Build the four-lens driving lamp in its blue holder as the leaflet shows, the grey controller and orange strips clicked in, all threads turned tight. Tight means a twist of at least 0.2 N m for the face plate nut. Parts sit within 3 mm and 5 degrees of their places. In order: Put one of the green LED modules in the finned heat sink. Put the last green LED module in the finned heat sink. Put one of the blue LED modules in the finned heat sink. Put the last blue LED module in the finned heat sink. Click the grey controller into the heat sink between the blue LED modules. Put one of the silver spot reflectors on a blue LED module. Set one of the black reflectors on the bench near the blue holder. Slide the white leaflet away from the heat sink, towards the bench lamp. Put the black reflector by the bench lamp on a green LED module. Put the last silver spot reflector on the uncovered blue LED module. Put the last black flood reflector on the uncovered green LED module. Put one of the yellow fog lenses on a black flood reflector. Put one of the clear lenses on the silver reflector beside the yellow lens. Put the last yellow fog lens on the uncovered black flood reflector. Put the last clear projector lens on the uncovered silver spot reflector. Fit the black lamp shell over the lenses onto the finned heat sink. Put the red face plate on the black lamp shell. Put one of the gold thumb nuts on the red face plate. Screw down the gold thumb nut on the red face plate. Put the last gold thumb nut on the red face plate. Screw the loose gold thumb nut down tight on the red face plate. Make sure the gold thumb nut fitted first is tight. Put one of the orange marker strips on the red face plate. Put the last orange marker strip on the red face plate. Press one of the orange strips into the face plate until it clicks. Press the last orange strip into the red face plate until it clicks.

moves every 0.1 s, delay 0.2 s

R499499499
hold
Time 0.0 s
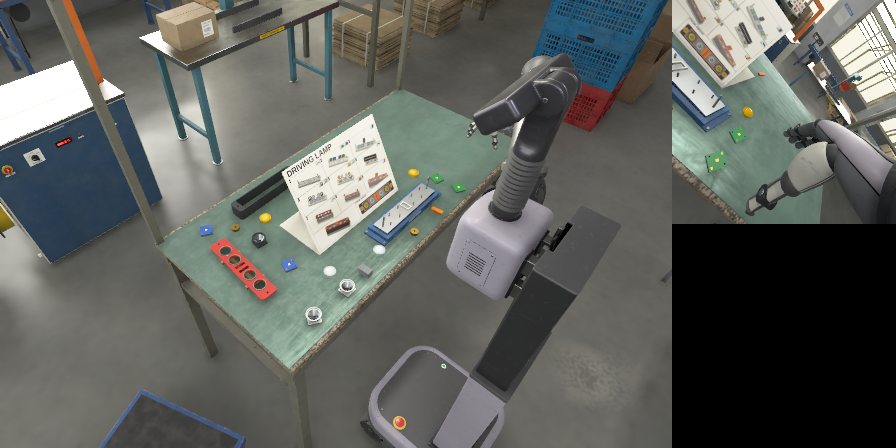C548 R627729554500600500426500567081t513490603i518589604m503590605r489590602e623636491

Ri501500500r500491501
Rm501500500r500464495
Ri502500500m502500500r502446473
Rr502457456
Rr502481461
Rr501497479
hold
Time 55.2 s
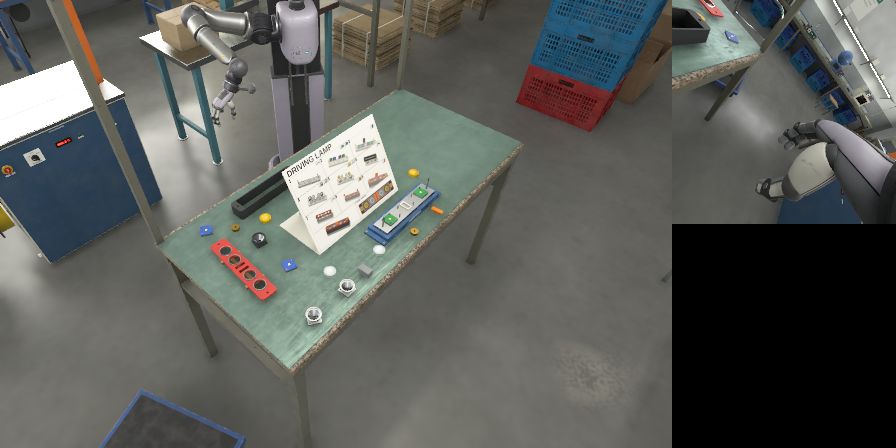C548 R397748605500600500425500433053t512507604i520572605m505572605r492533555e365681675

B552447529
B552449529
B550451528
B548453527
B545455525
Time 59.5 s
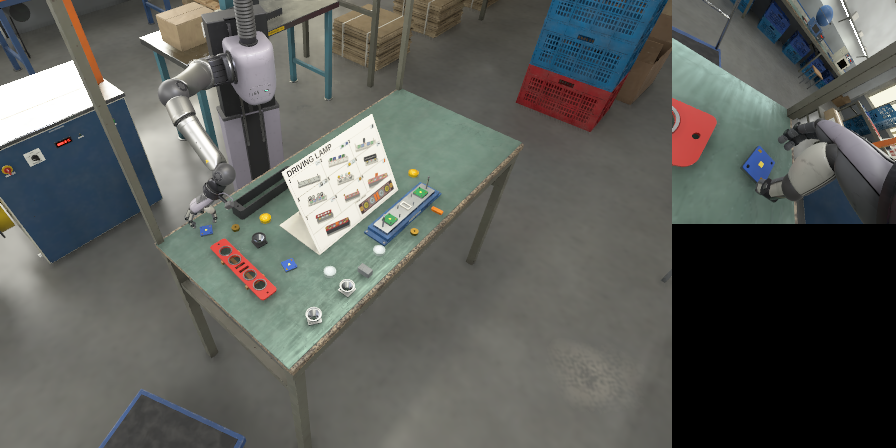C548 R394773497500600501404500472053t512507604i520572605m505572605r492533555e377687554

hold
hold
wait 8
R500504501
R501509501499500500500
R501513501
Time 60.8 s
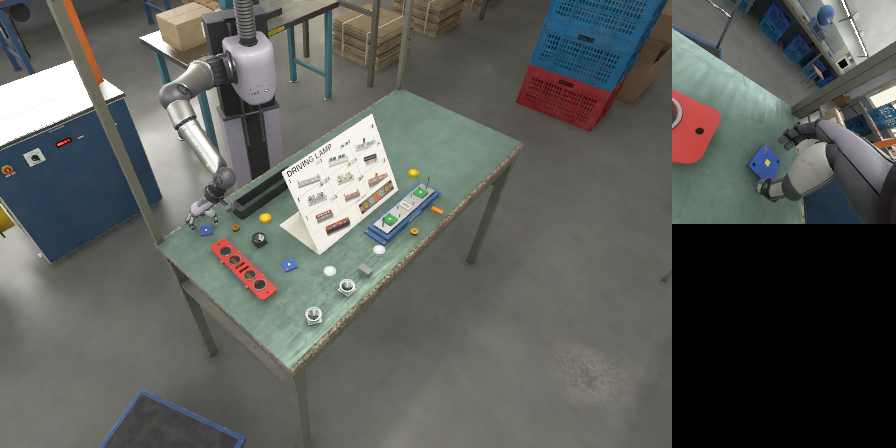C548 R394775497500600500404500471053t512507604i520572605m505572605r492533555e377690553

R501513501
hold
R500503501
R500500501
Rt500505500i500495500m500496500
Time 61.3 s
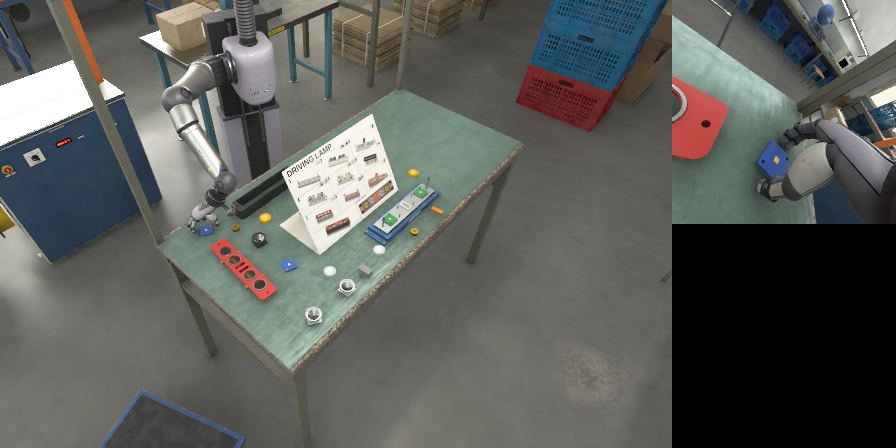C548 R394780497500600500404500471053t512507604i520572605m505572605r492533555e379692552

Rt500506500m500495500
Ri500495500
Rt500505500i500495500m500495500
Rt500504500i500495500m500495500
Rt500504500i500495500m500495500
Rt500504500i500500501m500495500
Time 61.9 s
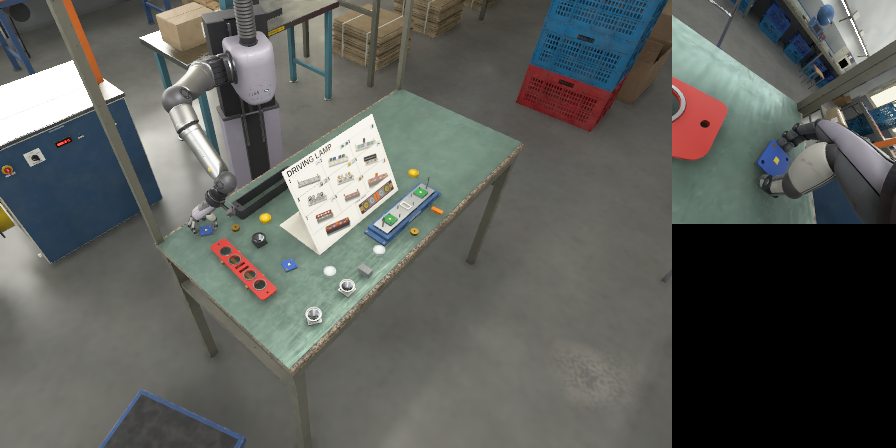C548 R394780497500600500404500471042t513512604i520566605m505568605r492533555e379692552

Rt500499500i500501500m500495500
Rt500504500i500497500m500498500
Rt501513498i499492499m500495499r500501498
Rt502523495i499488498m500491497r500500497
Rt502525493i499488497m500489496
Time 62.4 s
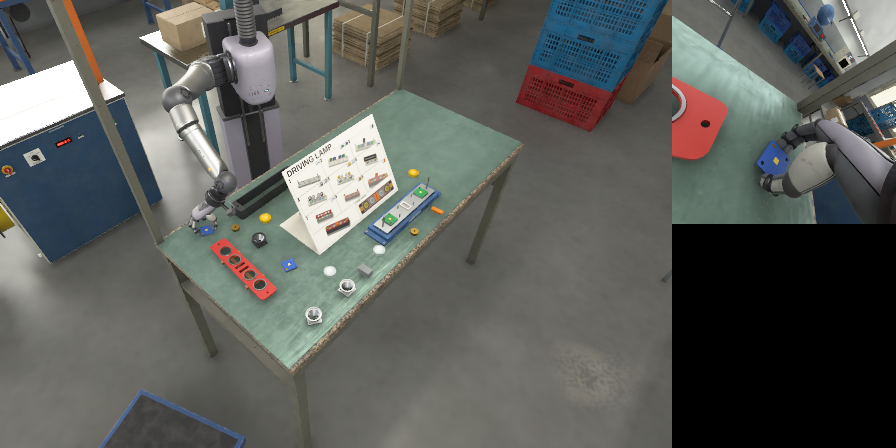C548 R394780497500600499404500471038t512513605i520563606m505563605r492533555e379692552

Rt502526493i499486497m500488496r500500498
Rr500500498
Rr500500498
Rr500500498
hold
Rr500501498
R501499501
R501494501
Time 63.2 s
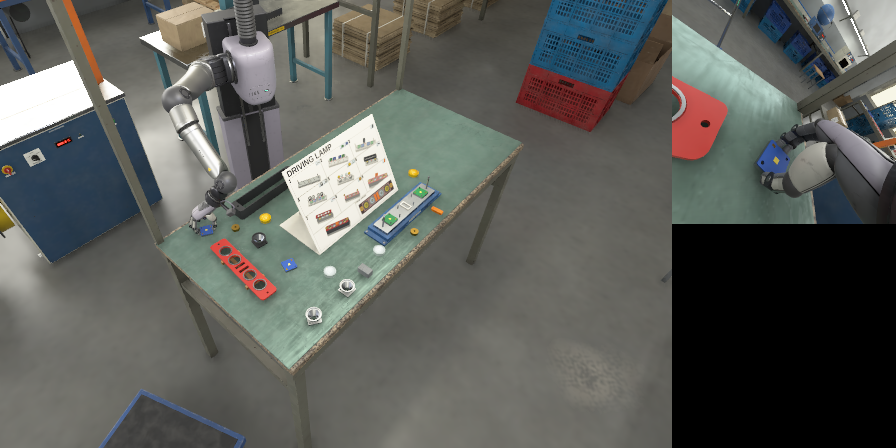C548 R394780497500600499404500471034t513515604i520562606m506563605r492534550e379692552

R501488501r500501498
R500474501
R500462501
R500450501e486476509
R501444501e485475511
R502440502500498500500e485475512
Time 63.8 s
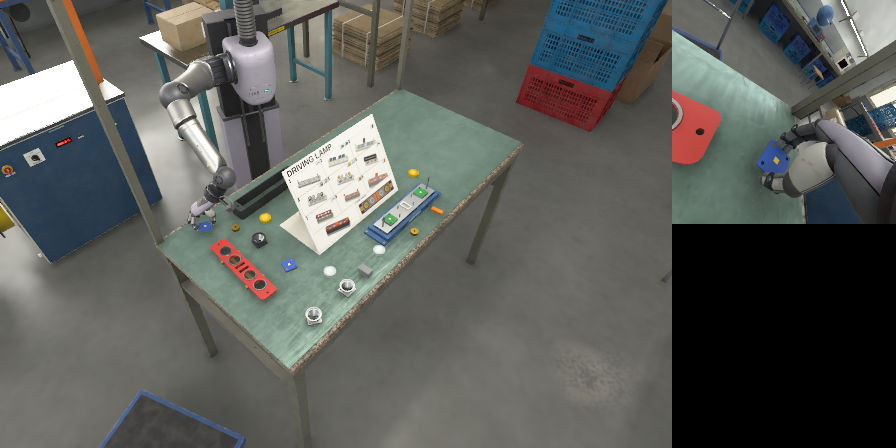C548 R394773496500600499404500471034t512515604i520562606m506563605r492535547e377688553

R504442503501495500500e486474514
R506453505501489500500
R509467507500484500500
R511479508500481500500t504525493r500501500
R512485508500480500500
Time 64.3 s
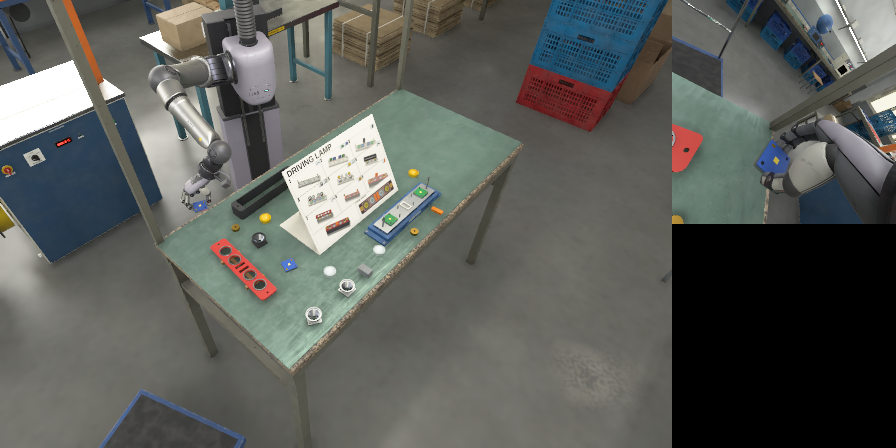C548 R395750497500600500406500466034t512515604i520562606m506563605r492536547e371677558

R512487508500480500500
R513487508500480500500
R512487509500480500500e486496508
R513487509500480500500e485498508
R512487508500480500500
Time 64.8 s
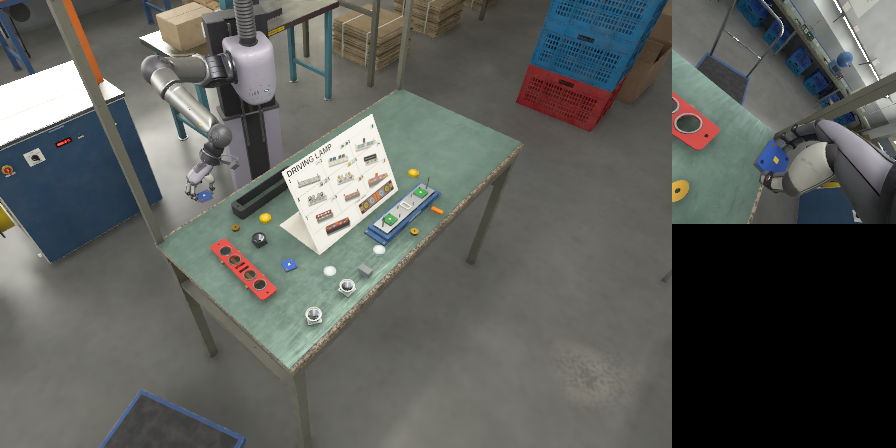C548 R400742500500600500420500440034t514515604i520562606m506563605r492536547e366672563

R512487508500479500500
R512488508500479500500
R512488508500480500500
R512488508500480500500
R513488508500480500500
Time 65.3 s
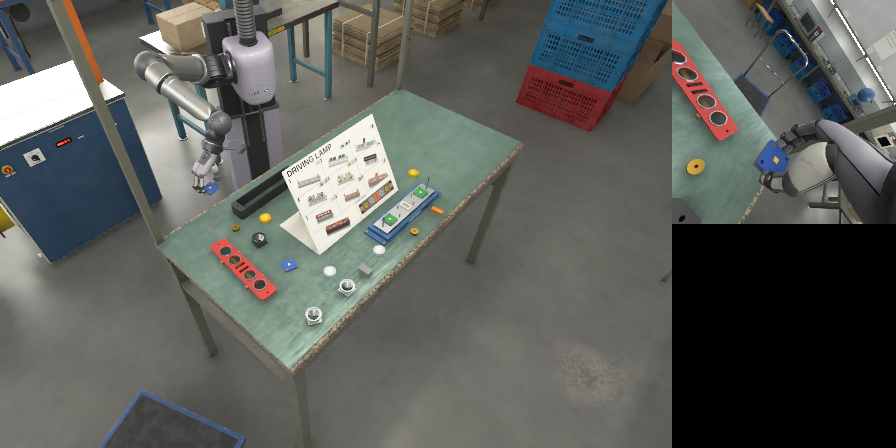C548 R405737503500600500442500419034t514515604i520562606m506563605r492536547e360671566

R513487508500480500500
R512487509500480500500
R512487509500479500500e486505506
R512487508500479500500
R513488508500479500500
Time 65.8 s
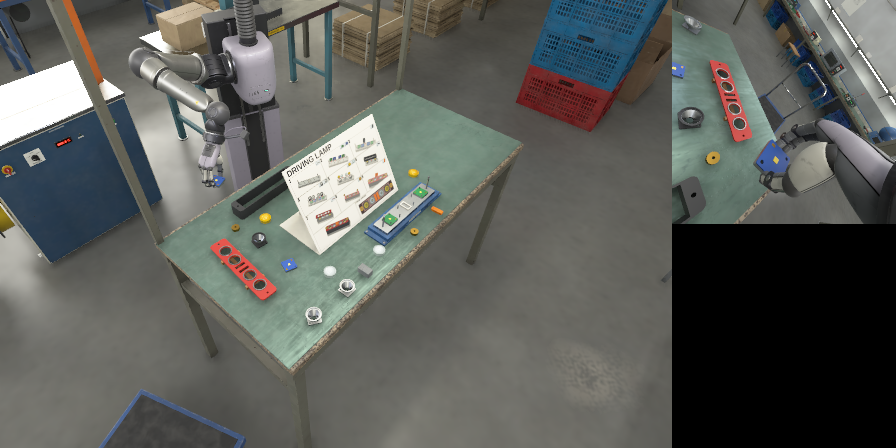C548 R410732507500600500469500405034t514515604i520562606m506563605r492536547e355670570

R512488508500480500500
R513488508500480500500t501525493m499488497
R512488508500480499500
R511488508500481500500
R510489507500483500500
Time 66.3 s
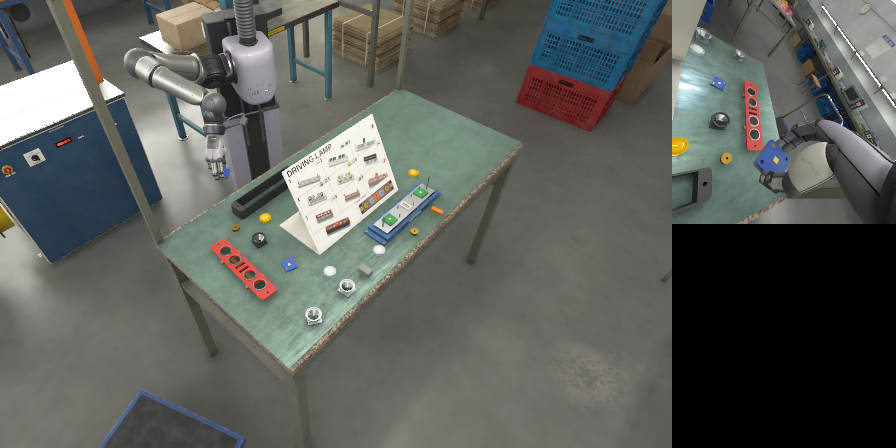C548 R415727510500600500500500400034t514515604i520562606m506562605r492536547e350672572

R508492505500487500500
R506495504500492500500
R504497502500496500500
hold
R501498501
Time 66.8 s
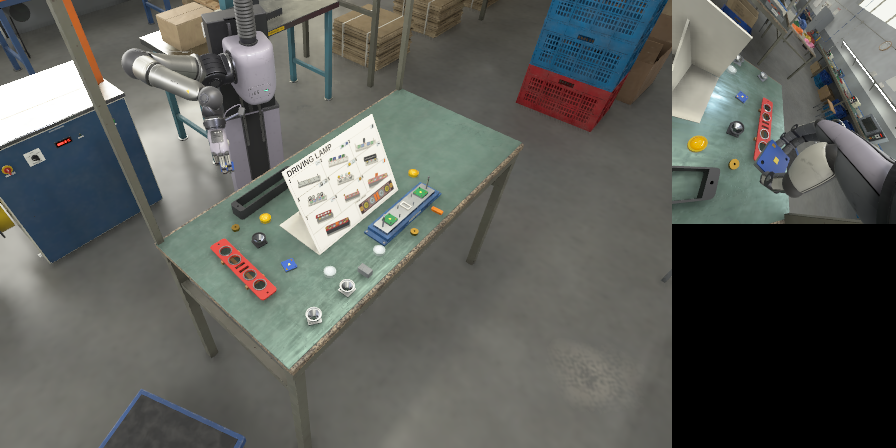C548 R419724512500600500522500403034t513515604i520562606m506563605r492536547e348673573

hold
hold
hold
B497503498
B491510495
B484517492
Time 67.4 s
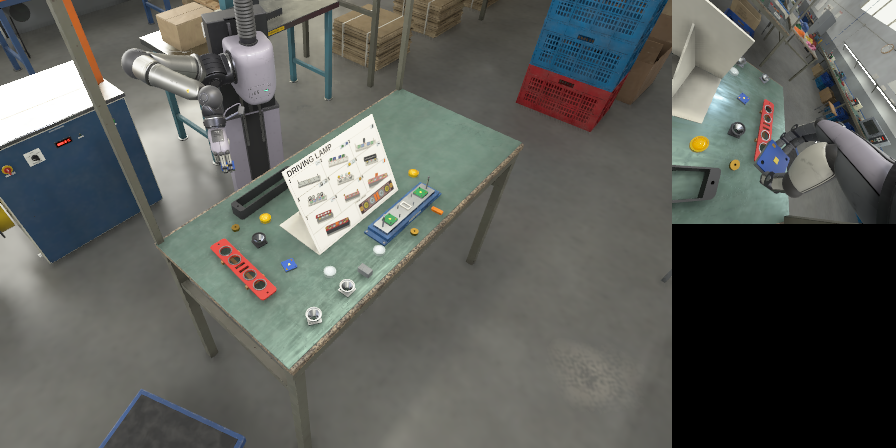C548 R419723512500600500524500403034t513515604i520562606m506563605r492536547e348673573

B478524488
B472530485
B467536482
B462541479
B458546477
